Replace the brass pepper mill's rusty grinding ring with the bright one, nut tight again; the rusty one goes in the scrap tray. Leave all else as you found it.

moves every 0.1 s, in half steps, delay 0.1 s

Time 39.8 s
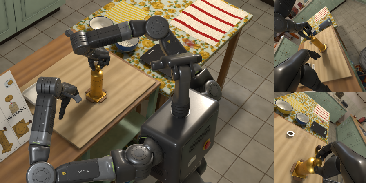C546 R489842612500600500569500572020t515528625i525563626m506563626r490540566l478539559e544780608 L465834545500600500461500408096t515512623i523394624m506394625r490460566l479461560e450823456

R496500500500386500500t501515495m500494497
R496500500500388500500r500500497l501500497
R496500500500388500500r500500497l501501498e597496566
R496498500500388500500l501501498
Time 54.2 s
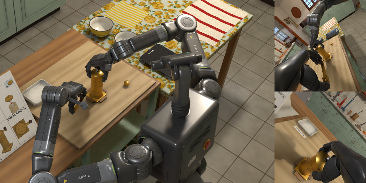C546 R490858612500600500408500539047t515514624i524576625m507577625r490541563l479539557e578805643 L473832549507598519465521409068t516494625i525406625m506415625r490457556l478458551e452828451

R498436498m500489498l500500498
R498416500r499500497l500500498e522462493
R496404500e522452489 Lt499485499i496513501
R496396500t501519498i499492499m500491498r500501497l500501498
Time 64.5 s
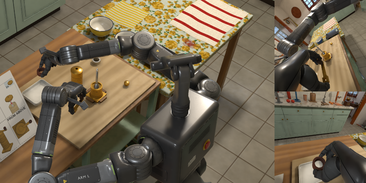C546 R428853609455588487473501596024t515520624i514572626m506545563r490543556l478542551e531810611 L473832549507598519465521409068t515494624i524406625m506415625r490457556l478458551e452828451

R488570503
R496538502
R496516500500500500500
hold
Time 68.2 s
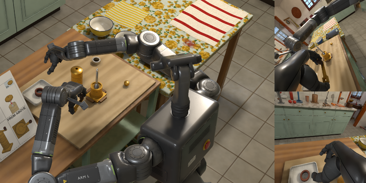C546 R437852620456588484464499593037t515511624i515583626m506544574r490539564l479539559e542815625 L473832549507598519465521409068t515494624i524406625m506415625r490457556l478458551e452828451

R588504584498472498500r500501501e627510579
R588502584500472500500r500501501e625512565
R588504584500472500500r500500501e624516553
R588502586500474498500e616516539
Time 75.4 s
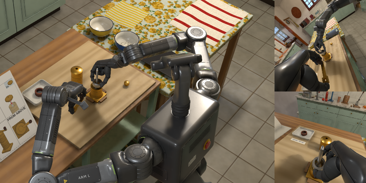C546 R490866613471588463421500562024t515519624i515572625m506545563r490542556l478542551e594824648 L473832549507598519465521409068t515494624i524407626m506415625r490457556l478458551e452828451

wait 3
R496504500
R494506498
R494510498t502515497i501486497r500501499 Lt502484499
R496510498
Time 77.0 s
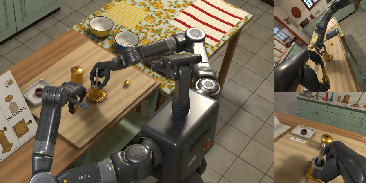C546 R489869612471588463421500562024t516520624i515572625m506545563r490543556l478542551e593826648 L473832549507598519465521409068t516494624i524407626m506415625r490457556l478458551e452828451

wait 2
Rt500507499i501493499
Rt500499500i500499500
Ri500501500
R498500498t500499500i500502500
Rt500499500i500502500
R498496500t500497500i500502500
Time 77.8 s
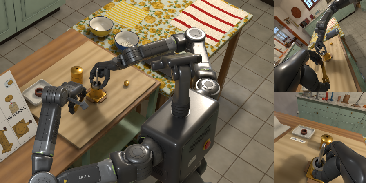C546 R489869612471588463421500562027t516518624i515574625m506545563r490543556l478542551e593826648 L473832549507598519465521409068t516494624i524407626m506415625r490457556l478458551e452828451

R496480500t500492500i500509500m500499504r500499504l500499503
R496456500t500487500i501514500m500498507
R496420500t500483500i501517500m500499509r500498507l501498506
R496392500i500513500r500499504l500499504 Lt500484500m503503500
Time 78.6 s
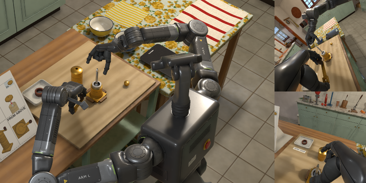C546 R489843613471588463421500562057t516498624i515596626m506543573r490541562l478540556e590813646 L473832549507598519465521409068t515494625i524407626m506415625r490457556l478458551e452828451

R393508569543474472500r500500502l500500502
R401538564545474472500e407486468
R428574549537478480500l501500501e437506479
R459600528526484489500e474526495
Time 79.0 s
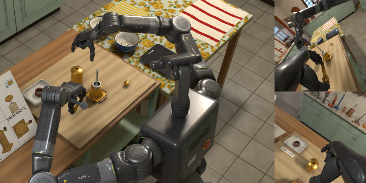C546 R472838625490598482413500549057t516498624i515596626m506543574r490541565l478539559e568807640 L473832549507598519465520408068t515494625i525407626m506415625r490457556l478458551e452828451

R481600513516490493500
R492578504510494498500
R496544500506498500500
R498518500
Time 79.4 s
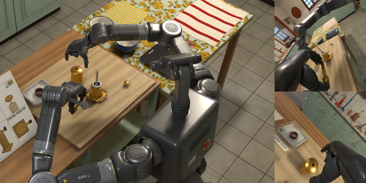C546 R465857631500600499408501539057t516498624i515596626m506543574r490541566l479539559e562813639 L473832549507598519465521409068t515494625i525407626m506415625r490457556l478458551e452828451

hold
hold
hold
hold
hold
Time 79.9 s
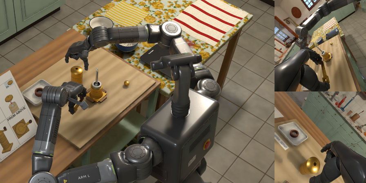C546 R465859631500600500408500539057t516498624i515596626m506543574r490541566l479539559e563814639 L473832549507598519465521409068t515494625i525407626m506415625r490457556l478458551e452828451

R496502502
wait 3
Ri501500500m500500501
Rt499498500i503503500m499501511
Rt500494500i506507499m499511532
Rt500491499i507508499m499540547 Lt501484499i496512500m502503499
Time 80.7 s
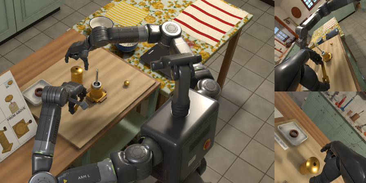C546 R465859631500600500408500539059t515497624i517598626m506543581r490541566l479539559e563814639 L473832549507598519465521409068t515494625i525407626m506415625r490457556l478458551e452828451

Ri506507499m501559538
Rt500496499m501547519
Rm501528502
hold
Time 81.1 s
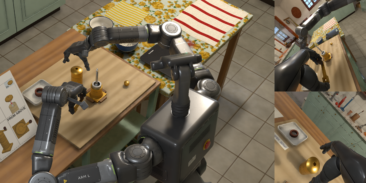C546 R465859631500600500408500539096t515488623i523605625m506599627r490541566l479539559e563814639 L473832549507598519465521409068t516494625i524407625m506415625r490457556l478458551e452828451

hold
hold
Rm500501500
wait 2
R496530500t500509502i500495501m500495500
R496558500t500515502i500489501m500489500
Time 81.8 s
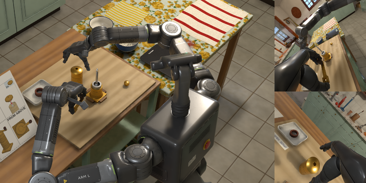C546 R465859631500600500408500539096t515488623i524605625m506606625r490541566l479539559e563814639 L473832549507598519465521409068t516494625i524407625m506415625r490457556l478458551e452828451

R498568500t500515501i500489500m500488500
R498554500t500510500m500488500
R498542500t500508499i500493499m500488500
R498532500t500511500i500489500m500488500
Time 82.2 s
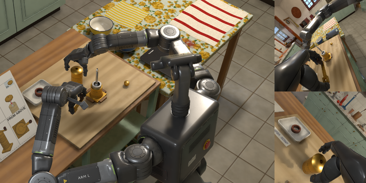C546 R465869632500600500408500539076t515503625i523592626m506595625r490541566l479539559e563820639 L473832549507598519465521409068t516494625i524407625m506415625r490457556l478458551e452828451

R496516500t500512500i500488500m500488500
Rt500511500i500488500m500488500
R496502500t500497500i500488500m500488500
Rt500501500i500499500m500500499
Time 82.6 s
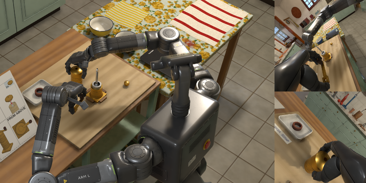C546 R465874631500600500408500539049t515514625i523579626m506579626r490541566l479539559e563822640 L473832549507598519465521409068t516494625i524407625m506415625r490457556l478458551e452828451

Rt500510499i500499500m500500499r500500498l500500498
R498500500t501520497i499499499m500499498r500500497
R496490500i499496499m500495498l500500497e512486505
R496474500t501518497i499490499m500489498r500500497e514478505
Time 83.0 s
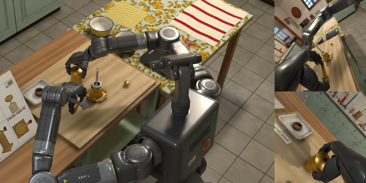C546 R465874631500600500408500539048t515515625i524579626m506578625r490541564l479539558e563822640 L473832549507598519465521409068t516494625i524407625m506415625r490457556l478458551e452828451

R496446500t501515498i499488499m500487498r500500497l501500498e512468503
R496420500l501501498
R496398500t501517497m500489497r500500497l501501498
R496386498i499492499m500491498l500500498
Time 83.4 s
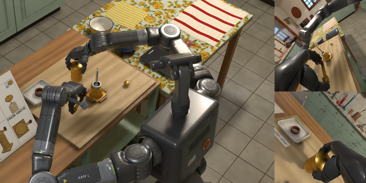C546 R465864632500600500408500539047t515515625i524577626m506576625r491541561l479540555e563816639 L473832549507598519465521409068t516494625i524407625m506415625r490457556l478458551e452828451

R496380498e506442492
R498380498t501519497r499501498l500500498e508440490
R509384488e514442491
R527396477e526450497 Lt502485499
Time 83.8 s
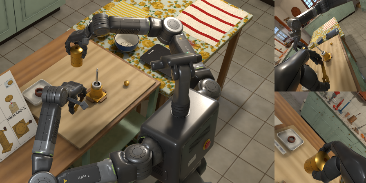C546 R465839631500600500408500539047t515515625i524577626m506576626r490541558l479540553e562805637 L473832549507598519465521409068t516494625i524407625m506415625r490457556l478458551e452828450

R550418456r500501498l500501499e546456506
R572448441e563468515
R583482430e573482521
R581504433e569492521
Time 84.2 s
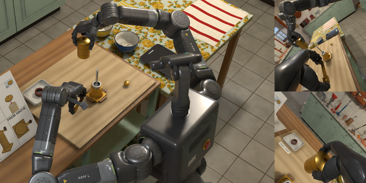C546 R476823623500600500408500539047t515515625i524577626m506576626r490542556l478541551e568796636 L473832549507598519465521409068t517494624i524407625m506415625r490457556l478458551e452828451

R556544452e553514522
R527574475e537532522
R508598492e525540521
R498594498e521538519
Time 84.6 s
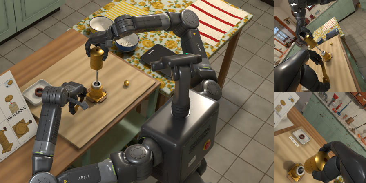C546 R489830613500600500408500539047t515515625i524577626m506576626r490542556l478541551e577798640 L473832549507598519465521409068t517494624i524407625m506415625r490457556l478458551e452829451

R498580498e519536515 Lt499484499
R498562498e514530511
R496532500e514516507
Re516504505
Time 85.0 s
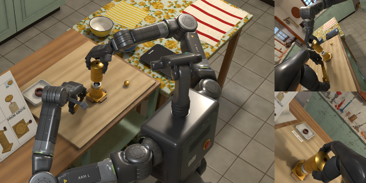C546 R489847612500600500408500539047t515515625i524577626m506576626r490542556l478541551e577805643 L473832549507598519465521409068t516494624i524407625m506415625r490457556l478458551e452828451

hold
hold
hold
R498502498
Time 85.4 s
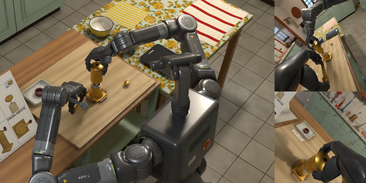C546 R489848612500600500408500539047t515515625i524577626m506576626r490542556l478541551e578806643 L473832549507598519465521409068t516494624i524407625m506415625r490457556l478458551e452828451

R500506498
R500508498
R498510498
R498512498
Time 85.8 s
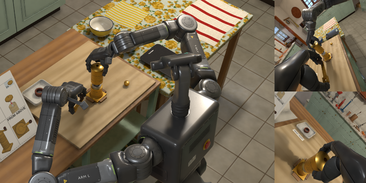C546 R489849612500600500408500539047t515515625i524577626m506576626r490542556l478541551e578806643 L473832549507598519465521409068t516494624i524407625m506415625r490457556l478458551e452828451

R496512500
R496510500
R496512500
R498512498
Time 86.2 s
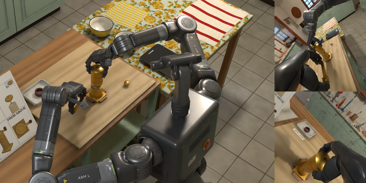C546 R489851612500600500408500539047t515515625i524577626m506576626r490542556l478541551e578807643 L473832549507598519465521409068t516494624i524407625m506415625r490457556l478458551e452828451

R498512500
R498510500
R496512500
R496512498
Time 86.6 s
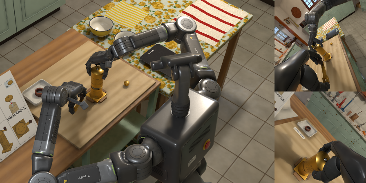C546 R490854612500600500408500539047t515515625i524577626m506577626r490542556l478541551e578809643 L473832549507598519465521409068t516494624i524407625m506415625r490457556l478458551e452828451

R496512498
R498512498
R498512500
R498512500
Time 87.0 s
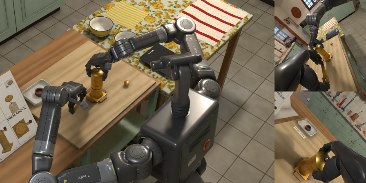C546 R490857612500600500408500539047t515515625i524577626m506577626r490542556l478541551e578810644 L473832549507598519465521409068t516494624i524407625m506415625r490457556l478458551e452828451

R496510498
hold
R496500500
hold
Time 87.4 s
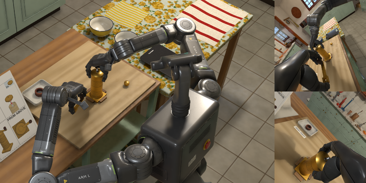C546 R490858612500600500408500539047t515515625i524577626m506577626r490542556l478541551e577811644 L473832549507598519465521409068t516494624i524407625m506415625r490457556l478458551e452828451

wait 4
Rt501510499i499495499m500495498r500501500
Rt500501500i500499500m500499500r500500499
Rt500499500i500501500m500501500r500499500
Rt500499500i500502500m500502500r500499500
R498500498t500498500i500502500m500502500
R498496498t500498500i500503500m500503500r500501500 L498502502
R496480500t500493500i500507500m500507500r500500503l500499502 L503502522500502502500
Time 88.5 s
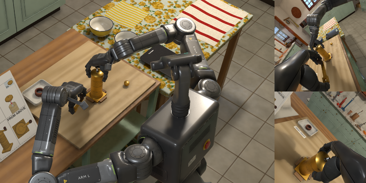C546 R490858612500600500408500539052t515513625i524580626m506579626r490541556l478541551e578811644 L473832549507598519465521409068t516494624i524407625m506415625r490457556l478458551e452828451

R496456500t500490500i500511500m500511500r500499503l500498505 L512502548500506504500
R496424502t500492500r500499507 L521502577498510506500
R504404506500498500500 L526502597498512506500
R537418522500490500500r500499503l501500502 L531500609498512508500
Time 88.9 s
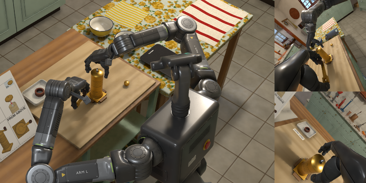C546 R490848612500600500408500539071t515504625i524590626m506589626r490541560l478539555e578807643 L476832558505598518461519410068t516494624i524407625m506415625r490457556l478458551e449828461

R572450543500482498500r500500502e607496518 L531500611500512508500e497472628
R597482558500476498500r500500502l500500502e639518518 L533500611500512510500
R601504562500472500500l500500502 L533500609500512510500
R597532558500470500500r500500502 L531502609500512508500
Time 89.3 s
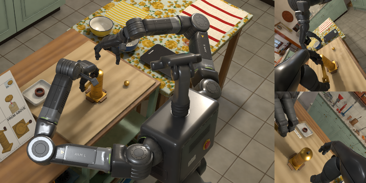C546 R503836620500600500404500529073t515502625i524591626m506591626r490540564l479539557e594805645 L483832581501599517452515414068t516494624i524407625m506415625r490457556l478458551e448824487

R586556552500470498500l500500501 L529502609500512508500
R564586539500474498500 L529504607500512508500
R539608524500480498500 L528504601500512508500e548472602
R516620511500484498500 L519516575500510506500
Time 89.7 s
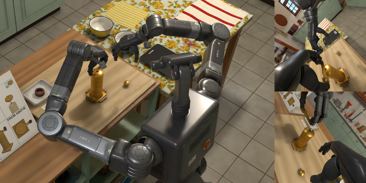C546 R521847631500600500400500508073t515502625i524591626m506591626r490540566l478539559e618816645 L490833604497599515443511418068t516494624i524407625m506415625r490457556l478458551e454821511

R502618504500486500500 L510526550502506504500
R498602498500490500500 L501536526502502502500
R496572498502494500500 L496534510
R498540498 L498522502
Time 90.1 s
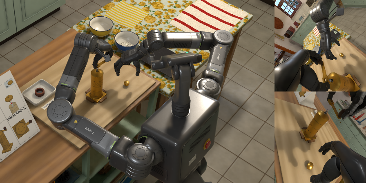C546 R524869633500600500400500498073t515502625i524591626m506591626r490540566l478539559e623824644 L494836616494599515439509421068t516494624i524407625m506415625r490457556l478458551e459821521

R498514500500498500500 L498508500
hold
hold
hold
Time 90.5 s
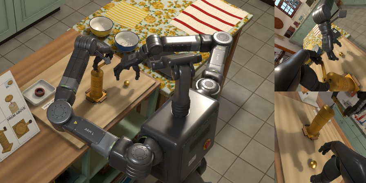C546 R524876633500600500400500496073t515502625i524591626m506591626r490540566l478539559e623825644 L494840617494599516439509421068t516494624i524407625m506415625r490457556l478458551e459822521

hold
hold
R496500498
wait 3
L496504500
L494506502498500502500
L494510504
